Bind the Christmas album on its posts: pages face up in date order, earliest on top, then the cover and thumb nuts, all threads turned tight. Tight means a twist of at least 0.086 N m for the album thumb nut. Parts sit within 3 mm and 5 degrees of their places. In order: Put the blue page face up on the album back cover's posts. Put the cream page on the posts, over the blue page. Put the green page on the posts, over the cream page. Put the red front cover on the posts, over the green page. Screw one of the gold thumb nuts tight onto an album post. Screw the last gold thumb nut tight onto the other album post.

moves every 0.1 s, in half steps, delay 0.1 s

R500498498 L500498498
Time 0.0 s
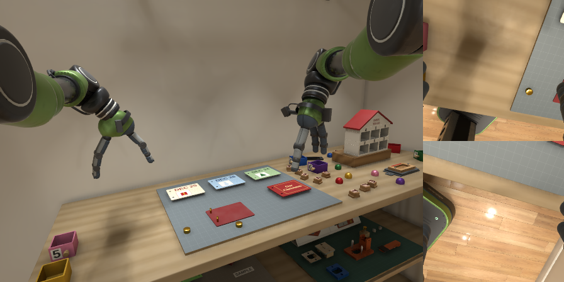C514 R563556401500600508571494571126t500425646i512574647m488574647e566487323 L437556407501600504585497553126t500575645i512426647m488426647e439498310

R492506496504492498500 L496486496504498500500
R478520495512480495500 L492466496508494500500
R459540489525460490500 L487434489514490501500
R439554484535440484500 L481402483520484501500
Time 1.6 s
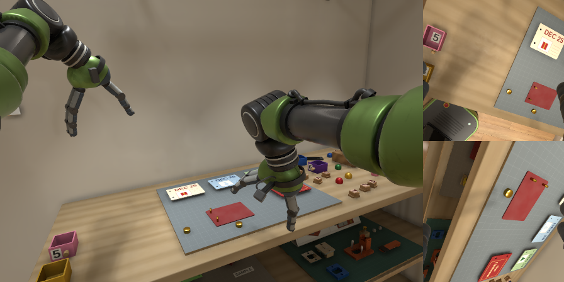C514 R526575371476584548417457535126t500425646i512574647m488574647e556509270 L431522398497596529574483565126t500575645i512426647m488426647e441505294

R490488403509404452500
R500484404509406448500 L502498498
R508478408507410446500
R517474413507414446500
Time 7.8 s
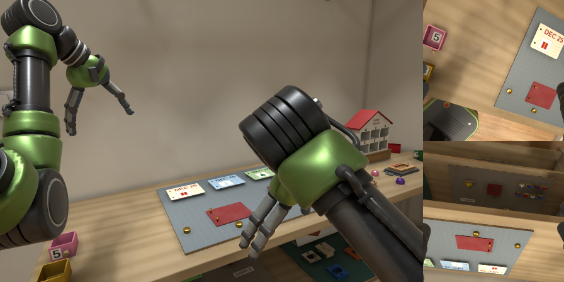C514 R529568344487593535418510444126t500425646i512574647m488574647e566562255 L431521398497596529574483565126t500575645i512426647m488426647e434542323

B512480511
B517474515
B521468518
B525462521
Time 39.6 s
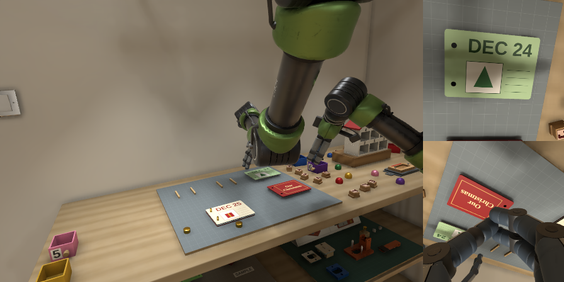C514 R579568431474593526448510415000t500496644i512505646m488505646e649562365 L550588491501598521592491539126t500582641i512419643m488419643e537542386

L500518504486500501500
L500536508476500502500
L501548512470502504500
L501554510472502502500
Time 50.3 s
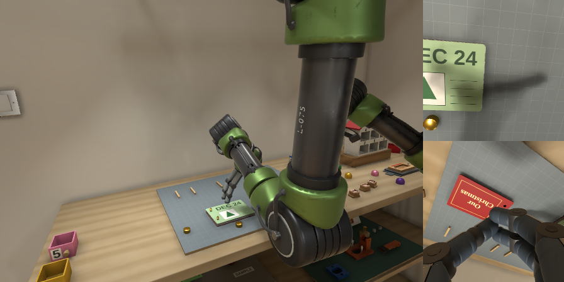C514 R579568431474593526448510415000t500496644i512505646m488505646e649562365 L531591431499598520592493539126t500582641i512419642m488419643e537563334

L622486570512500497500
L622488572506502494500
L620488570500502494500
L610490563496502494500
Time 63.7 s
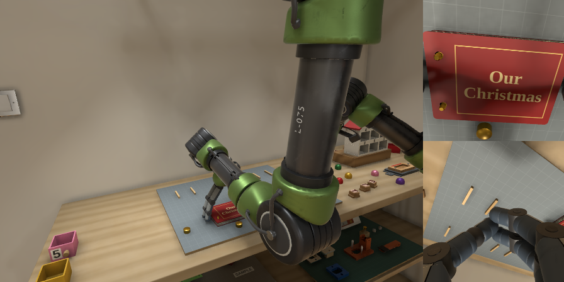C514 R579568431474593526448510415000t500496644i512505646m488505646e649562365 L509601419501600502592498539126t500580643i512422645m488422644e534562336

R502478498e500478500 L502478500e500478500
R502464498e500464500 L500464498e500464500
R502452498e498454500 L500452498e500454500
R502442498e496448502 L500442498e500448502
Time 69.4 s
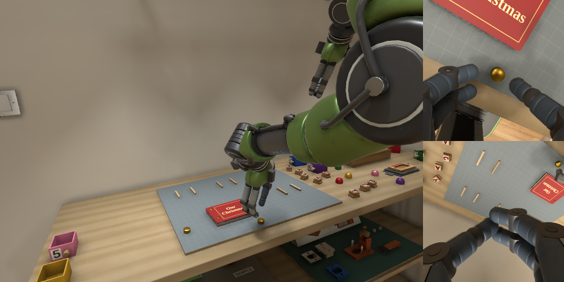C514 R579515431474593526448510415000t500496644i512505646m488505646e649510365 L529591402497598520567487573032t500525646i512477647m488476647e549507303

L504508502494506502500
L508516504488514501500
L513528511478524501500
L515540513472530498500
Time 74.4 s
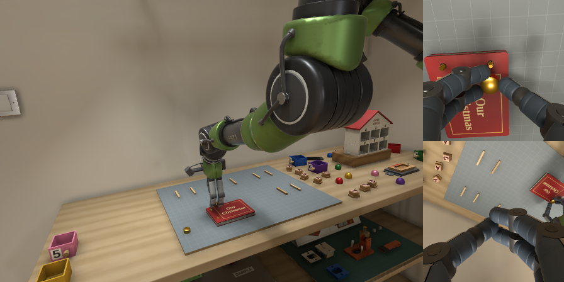C514 R579515431474593526448510415000t500496644i512505646m488505646e649510365 L498595421500600500474500596011t500513645i512488647m488483646e537510331

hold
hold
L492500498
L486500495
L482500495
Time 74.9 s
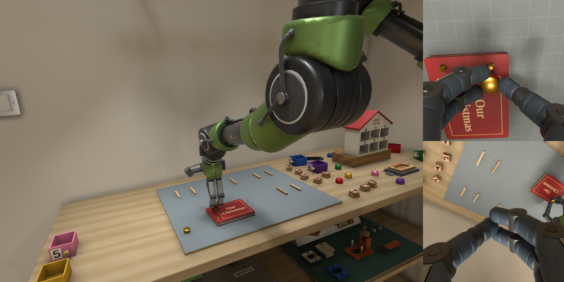C514 R579515431474593526448510415000t500496644i512505646m488505646e649510365 L497595421500600500474500596011t500513645i512488647m488483646e537510331

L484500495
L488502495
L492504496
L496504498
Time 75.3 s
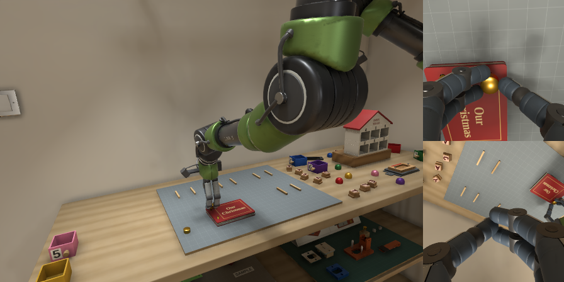C514 R579515431474593526448510415000t500496644i512505646m488505646e649510365 L494596421500600500474500596011t500513645i512488647m488483646e536510332

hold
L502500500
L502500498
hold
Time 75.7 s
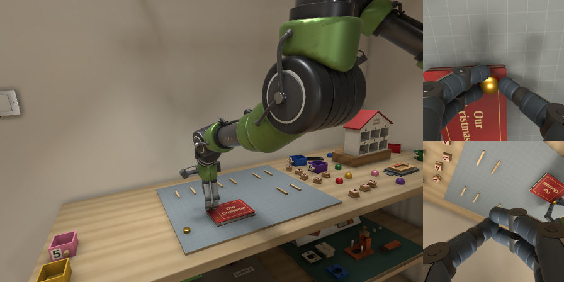C514 R579515431474593526448510415000t500496644i512505646m488505646e649510365 L494596421500600500474500596011t500513645i512488647m488483646e536510332

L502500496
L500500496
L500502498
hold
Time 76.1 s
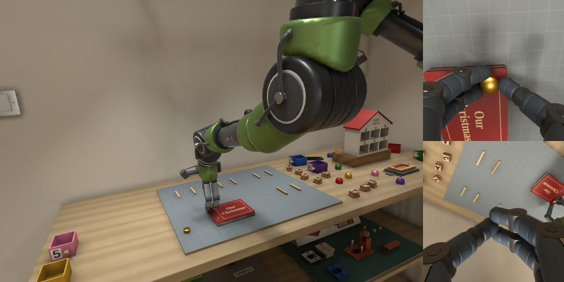C514 R579515431474593526448510415000t500496644i512505646m488505646e649510365 L494597420500600500474500596011t500513645i512488647m488483646e536510332

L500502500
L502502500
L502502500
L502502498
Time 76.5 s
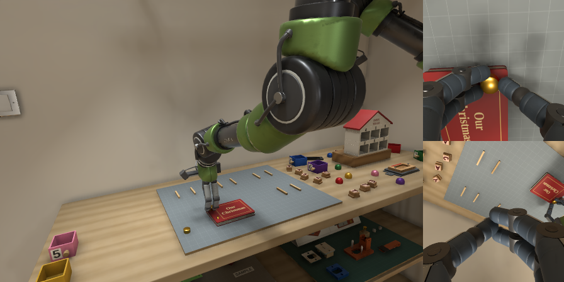C514 R579515431474593526448510415000t500496644i512505646m488505646e649510365 L494597421500600500474500596011t500513645i512488647m488483646e536510333

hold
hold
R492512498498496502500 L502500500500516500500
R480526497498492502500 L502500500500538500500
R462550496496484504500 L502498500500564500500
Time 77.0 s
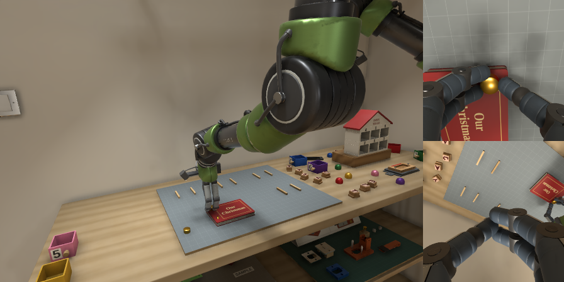C514 R578516431473593526449509414000t500496644i512505646m488505646e649510365 L494597421500600500478500598011t500513645i512488647m488483646e536510333

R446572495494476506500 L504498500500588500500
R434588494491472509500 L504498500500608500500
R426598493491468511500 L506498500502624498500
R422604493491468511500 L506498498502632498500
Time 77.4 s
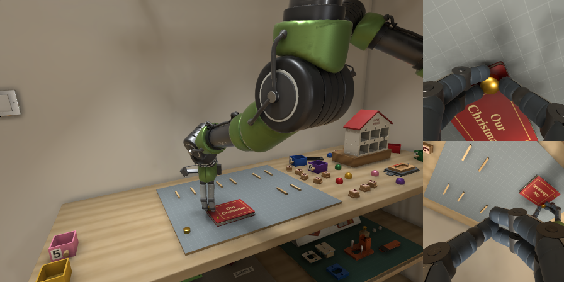C514 R569529431467593518461504408000t500496644i512505646m488505646e650510365 L495597421499600499529502596011t500514645i512488647m488483646e532509338

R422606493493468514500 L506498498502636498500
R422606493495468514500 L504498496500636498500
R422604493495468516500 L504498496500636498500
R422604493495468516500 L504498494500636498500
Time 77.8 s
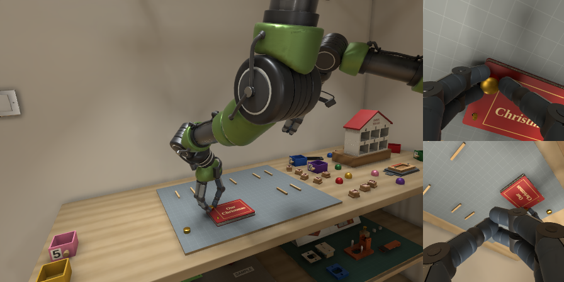C514 R555546430459591507479498402000t500496644i512505646m488505646e648510366 L495598420499600500588501548011t500514645i512488647m488483646e524506348

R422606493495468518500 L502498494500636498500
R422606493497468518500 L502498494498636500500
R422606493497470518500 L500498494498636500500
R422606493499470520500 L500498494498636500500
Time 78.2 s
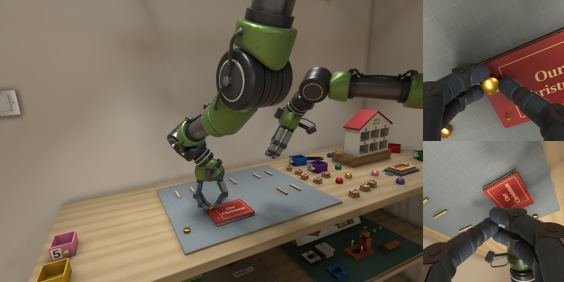C514 R543562429451587498495495400000t500496644i512505646m488505646e644510368 L496598420499600501598501481011t500514645i512488647m488483646e520503357

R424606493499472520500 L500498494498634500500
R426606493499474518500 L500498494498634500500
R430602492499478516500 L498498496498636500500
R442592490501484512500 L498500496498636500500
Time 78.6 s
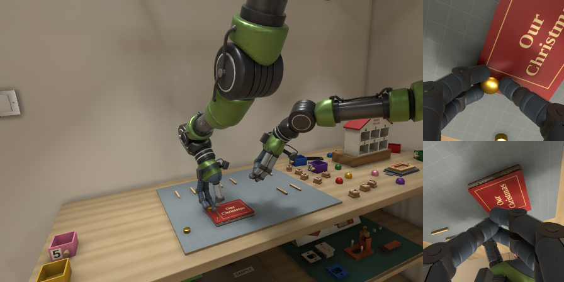C514 R529582427443581487514494401000t500496644i512505646m488505646e631509375 L495598419500600501547501412011t500514645i512488647m488483646e521499366

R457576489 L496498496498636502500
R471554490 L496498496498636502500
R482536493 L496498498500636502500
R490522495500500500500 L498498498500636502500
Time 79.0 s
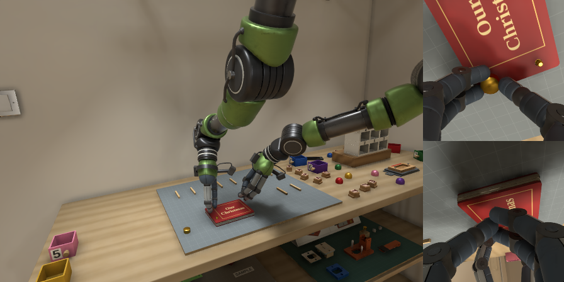C514 R521595426440579484520495402000t500496644i512505646m488505646e623508380 L494598419500600501470501405011t500514645i512488647m488483646e527503362

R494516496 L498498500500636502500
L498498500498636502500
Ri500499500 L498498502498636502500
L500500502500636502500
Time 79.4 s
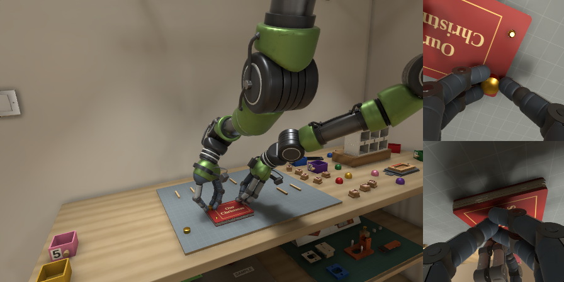C514 R520597426440579484520495402000t500496645i512504645m488505646e621507381 L494598419501600500411500454011t500514645i512488647m488483646e532507350

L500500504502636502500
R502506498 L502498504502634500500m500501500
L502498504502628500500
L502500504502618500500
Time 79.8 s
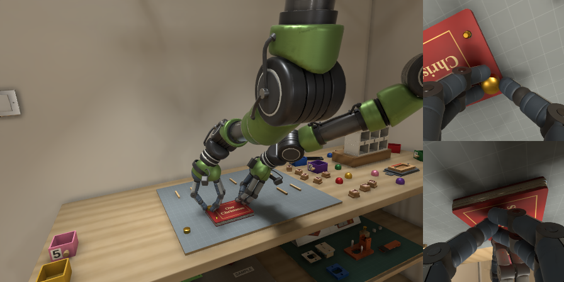C514 R519597426440579484520495402000t500496645i512503645m488505646e620507381 L493598420500600499405501530011t500514646i512488647m488484646e535509338

L504500504502604500500
Rt500501499i500501501 L504500502504584500500
L504500502504564500500
L502500502504540500500
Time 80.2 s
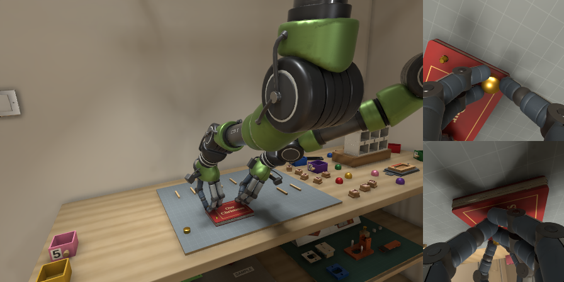C514 R519597426440579484520495402000t500496644i512503645m488505646e620507381 L493598420499600499438501578011t500514646i512488647m488483646e536510333

hold
Rt500501500
hold
hold
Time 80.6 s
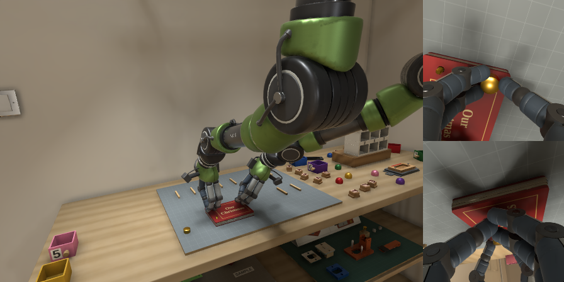C514 R519597426440579484520495402000t500495644i512503644m488505646e620507381 L493598420499600500448499585011t500514645i512488647m488483646e537510332

hold
Rt500501499 L506498498500494498500t500498499i500502499m500501500
L508496499500488498500t500501500i500501500m500501500
Ri500502501 L506496500500478498500t500501500i500498500m500498500
L504496500500468500500t500502500i500497500m500496500
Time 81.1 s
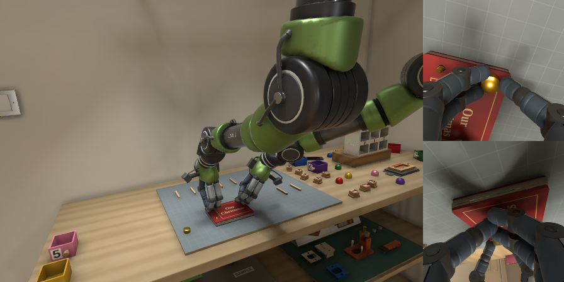C514 R519597426440579484520495402000t500495644i512503644m488504646e620507381 L494598420500600500446500584012t500515646i512488647m488483646e537510332

Rm500499500 L502496500500446500500t500503500i500495500m500495500
L500498500500424500500t500507500i500491500m500494500
L498498498500398500500m500497500
L498498498500382500500i500495500m500499500
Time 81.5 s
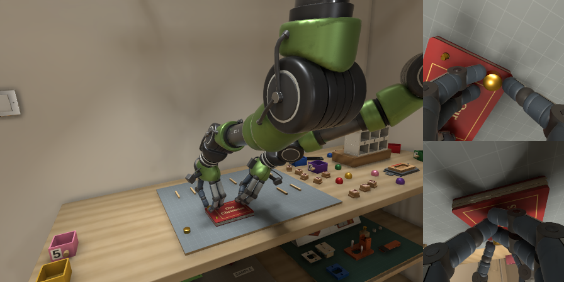C514 R519597426440579484520495402000t500495644i512503644m488504646e620507381 L494597420501600500421501561024t500520646i512481647m488478646e536510335

L498496498500370502500t500501500i500499500m500501500
L500496498500364502500
Rt500501500 L502496496500362502500
Rt500501500 L502498496500362502500
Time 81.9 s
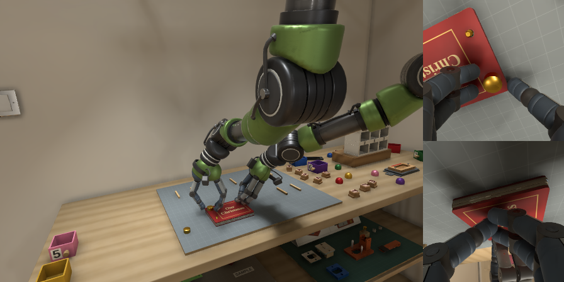C514 R519597426440579484520495402000t500495644i512503644m488504646e620507381 L494597420501600500400501491028t500523646i512478647m488478646e533508346

Rt500501500 L502498496500362502500
L502498496498362500500
Rt500500499 L504498496498360500500
L504498496498360498500
